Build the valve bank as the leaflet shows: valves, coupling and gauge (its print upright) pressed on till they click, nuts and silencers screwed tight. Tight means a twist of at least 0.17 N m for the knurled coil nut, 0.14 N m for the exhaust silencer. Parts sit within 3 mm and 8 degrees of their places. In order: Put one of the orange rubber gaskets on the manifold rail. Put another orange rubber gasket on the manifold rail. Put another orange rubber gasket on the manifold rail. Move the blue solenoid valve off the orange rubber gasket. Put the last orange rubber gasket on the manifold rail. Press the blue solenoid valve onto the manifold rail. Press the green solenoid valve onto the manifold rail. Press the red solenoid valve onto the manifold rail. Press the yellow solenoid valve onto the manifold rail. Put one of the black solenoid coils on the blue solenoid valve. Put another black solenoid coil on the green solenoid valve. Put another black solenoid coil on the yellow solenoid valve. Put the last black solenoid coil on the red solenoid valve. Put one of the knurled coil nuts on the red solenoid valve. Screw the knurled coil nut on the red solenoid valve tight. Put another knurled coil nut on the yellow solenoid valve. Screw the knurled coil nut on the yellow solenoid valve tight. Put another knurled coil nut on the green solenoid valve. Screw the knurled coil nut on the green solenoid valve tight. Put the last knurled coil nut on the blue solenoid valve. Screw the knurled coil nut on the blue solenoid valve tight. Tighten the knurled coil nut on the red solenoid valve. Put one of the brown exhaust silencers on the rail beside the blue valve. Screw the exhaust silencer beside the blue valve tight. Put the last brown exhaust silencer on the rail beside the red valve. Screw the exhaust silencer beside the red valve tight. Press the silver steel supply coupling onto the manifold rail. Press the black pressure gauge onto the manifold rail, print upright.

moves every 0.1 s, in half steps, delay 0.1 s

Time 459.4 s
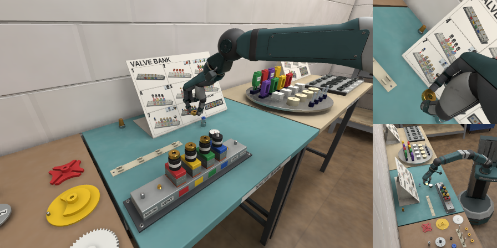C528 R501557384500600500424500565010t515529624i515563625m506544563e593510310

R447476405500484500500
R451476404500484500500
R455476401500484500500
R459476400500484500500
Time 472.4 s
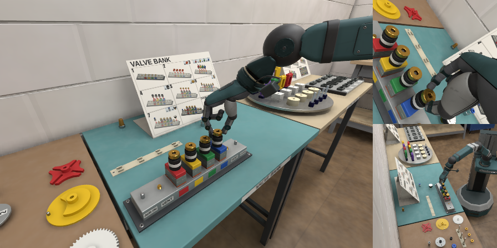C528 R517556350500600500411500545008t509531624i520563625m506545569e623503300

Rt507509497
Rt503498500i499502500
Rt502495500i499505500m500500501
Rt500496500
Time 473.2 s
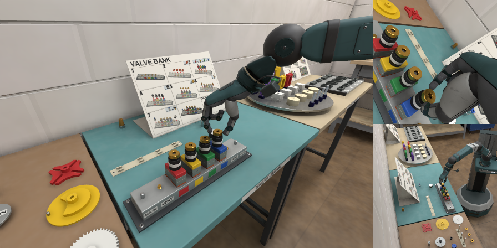C528 R517556350500600500411500545015t510526624i521568625m506545570e623503300

Rt497508500i503492499
Rt504509499i497491498
Rt507510499i494490498
Rt508505499i496494498
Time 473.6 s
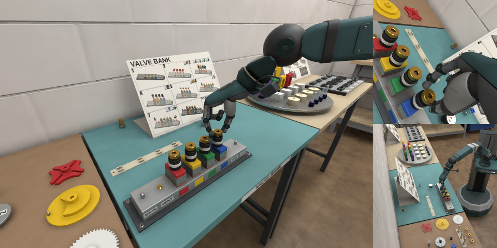C528 R517556350500600500411500545001t501535624i529558625m506545570e623503300

Ri496495498
Rt508504499i495495498
Rt509504499i495496498
Rt510505498i494495497
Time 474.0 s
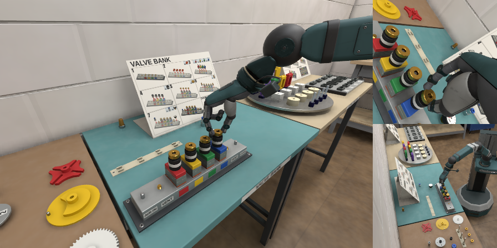C528 R517556350500600500411500545002t504534624i526559625m506545570e623503300

Rt511506498i494495497
Rt511507498i494494498
Rt510508498i495493498
hold
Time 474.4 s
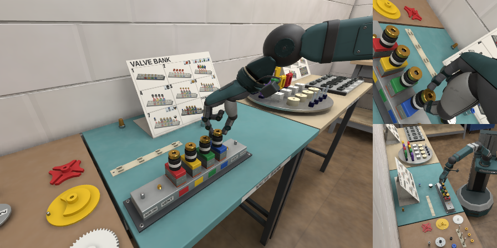C528 R517556350500600500411500545008t511531624i519563625m506545570e623503300

Rt504499500i498501500
Rt502496499i499504500
Rt501496500i499505500
Rt497497500i503504500
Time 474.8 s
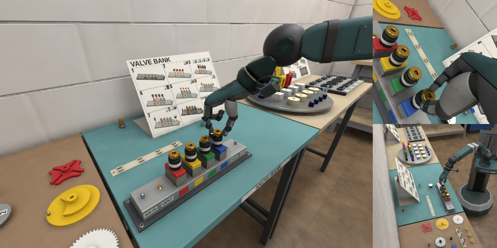C528 R517556350500600500411500545012t516528624i515565625m506545570e623503300

Rt490500500i509500500
Rt485504500i514495500
Rt486507500i513493500
Rt493508499i506493499
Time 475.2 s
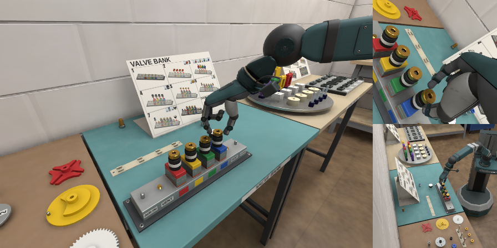C528 R517556350500600500411500545012t504528624i527565625m506545570e623503300

Rt501509499i499492498
Rt507510499i495490498
Rt509507500i495493499
hold
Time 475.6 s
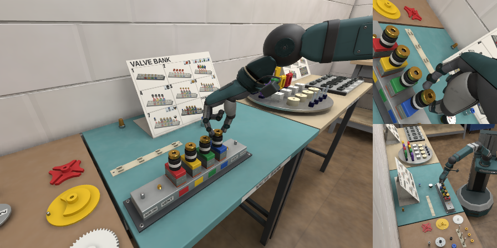C528 R517556350500600500411500545001t502535624i529558624m506545570e623503300

Rt507505499i495495498
R500502500t508505498i495495497
Rt510505498i494495497
Rt511505498i494495497
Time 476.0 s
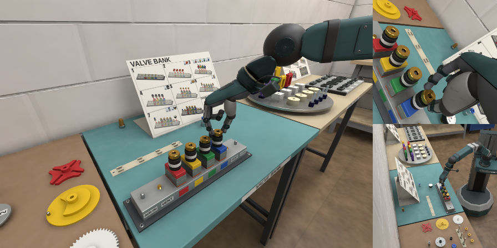C528 R517556350500600500411500545003t504534624i526560625m506545570e623503300

Rt512506498i494494498
Rt511508498i495493498
Rt510509498
Rt505500500i497500500
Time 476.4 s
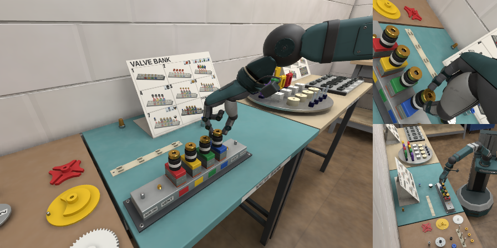C528 R517556350500600500411500545009t512530624i518563625m506545570e623503300

Rt503498500i498503500
Rt502496500i498505500
Rt500497499i501504499
Rt493499499i507501499
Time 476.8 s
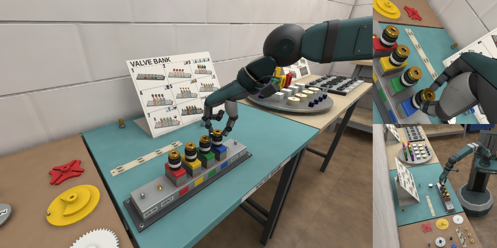C528 R517556350500600500411500545015t516526624i515568625m506545570e623503300

Rt486503500i512497500
Rt485506500i514493500
Rt490508500i509493500
Rt499509499i502492499
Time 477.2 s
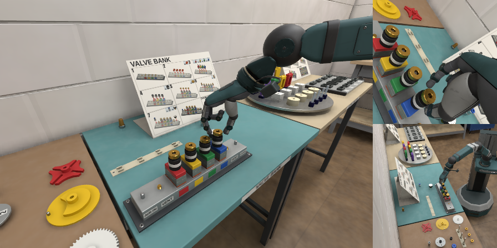C528 R517556350500600500411500545012t503528624i527565625m506545570e623503300

Rt505510499i496491498
Rt507509499i494490498
Rt508505500i495494499
Rt508505500
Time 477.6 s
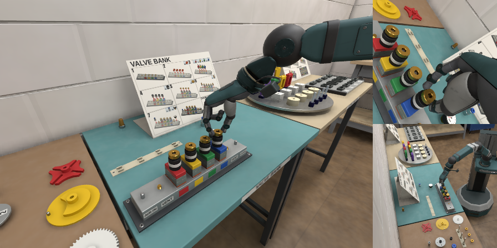C528 R517556350500600500411500545001t501536624i528558625m506545570e623503300

Rt509505499i495495497
Rt510505498i494494497
Rt511505498i494494497
Rt511506498i494493497
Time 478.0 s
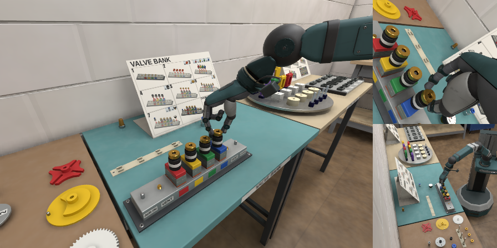C528 R517556350500600500411500545005t504533624i525561625m506545570e623503300

Rt511507498i495493498
Rt510508497i496492497
hold
Rt503499500i498501500
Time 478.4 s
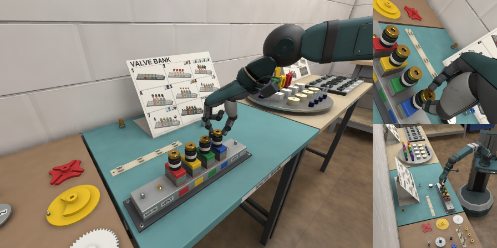C528 R517556350500600500411500545009t515530624i516564625m506545570e623503300

Rt501496500i498505500
Rt500495500i499505500
Rt496497500i504503500
Rt489501500i511499500
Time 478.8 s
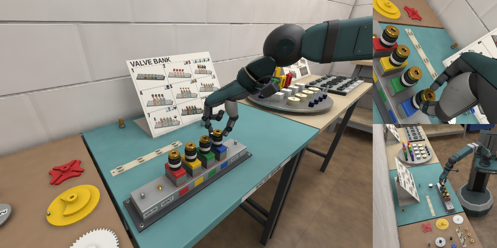C528 R517556350500600500411500545016t516526624i515568625m506545570e623503300

Rt485506500i514495500
Rt487507500i512493500
Rt495508499i505492499
Rt503509499i498491498
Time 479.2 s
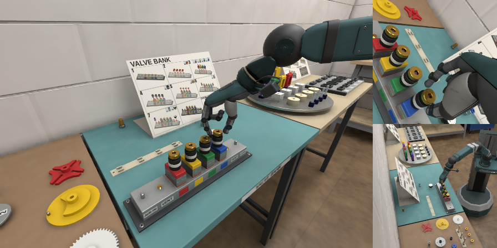C528 R517556350500600500411500545008t500531624i531563625m506545570e623503300

Rt507510499i494490498
Rt508506500
Ri496495499
Rt508504499i496495498
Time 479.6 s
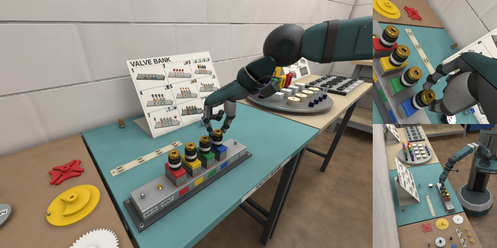C528 R517556350500600500411500545001t503535624i528558625m506545570e623503300

Rt509504499i495496498
Rt510505498i494496497
Rt510506498i493495497
Rt511507498i494494498
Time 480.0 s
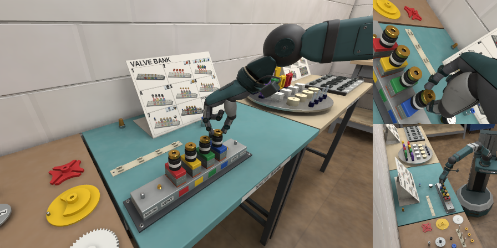C528 R517556350500600500411500545006t507532624i523561625m506545570e623503300

Rt510508498i495493498
Rt509509497
Rt504499500i497501500
Rt503497499i498504500
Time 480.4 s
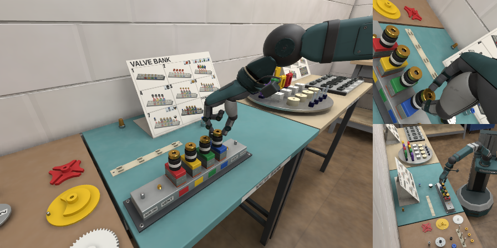C528 R517556350500600500411500545009t515530624i516563625m506545570e623503300

Rt502496500i499505500
Rt498497500i501504500
Rt491499500i508501500
Rt485504500i513496500
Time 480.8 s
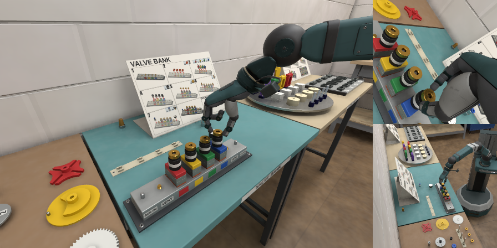C528 R517556350500600500411500545016t515526624i516568625m506545570e623503300

Rt485507500i514493500
Rt492508499i508493499
Rt500509499i500492498
Rt506510499i495490498
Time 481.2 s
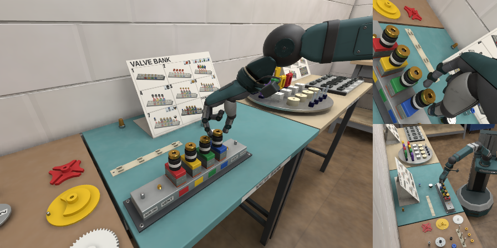C528 R517556350500600500411500545005t500533624i531561625m506545570e623503300

Rt507509499i494491498
Rt508505500i496494499
Ri496495498
R500502500t509504499i496495498
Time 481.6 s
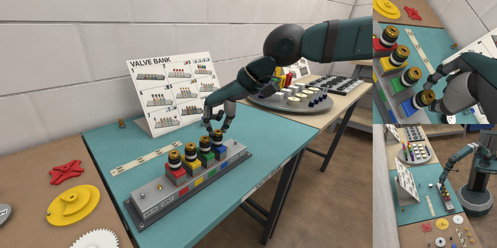C528 R517556350500600500411500545001t503535624i527558625m506545570e623503300

Rt510504498i494495497
Rt511505498i494495498
Rt512506498i494494498
Rt511508498i494493498
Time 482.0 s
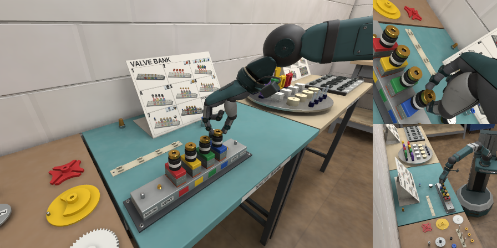C528 R517556350500600500411500545007t507531624i522562625m506545570e623503300

Rt510509497
Rt508510497
Rt504498500i499502500
Rt503495500i499505500
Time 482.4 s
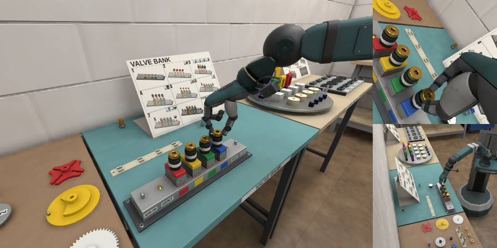C528 R517556350500600500411500545010t515530624i515564625m506545570e623503300

Rt501496500
Rt494498499i505502499
Rt487502500i511498500
Rt484506500i514495500
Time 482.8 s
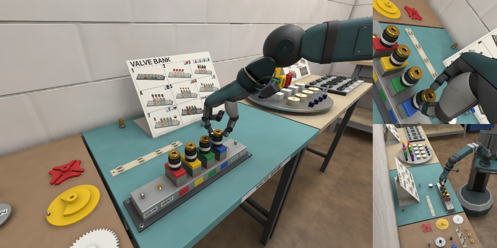C528 R517556350500600500411500545016t513526624i518568625m506545570e623503300

Rt489508500i511493500
Rt497508500i504492499
Rt504509499i497491498
Rt507510499i494490498
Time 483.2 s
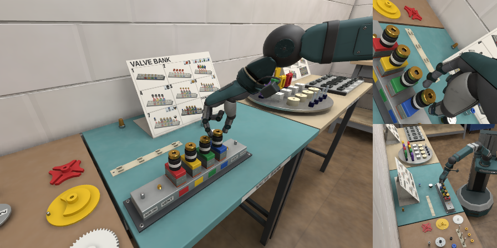C528 R517556350500600500411500545003t500534624i530559625m506545570e623503300

Rt508506499i495494498
hold
Rt509505499i496495497
Rt509505499i495495498
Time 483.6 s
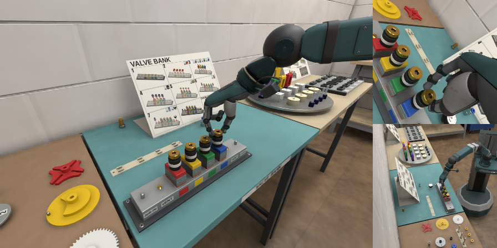C528 R517556350500600500411500545003t503534624i527559625m506545570e623503300

Rt510505498i494495497
Rt510506498i493494498
Rt510507497i493493497
Rt510508498
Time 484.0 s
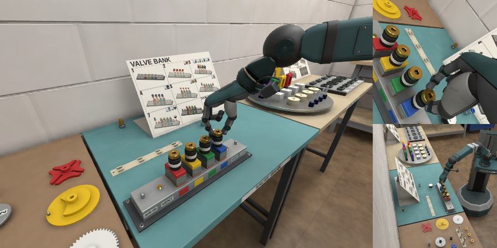C528 R517557350500600500411500545008t510531624i520563625m506545570e623503300

Rt508509497i498492498
Rt503499500i498501500
Rt502496499i499504500
Rt501495500i499505500
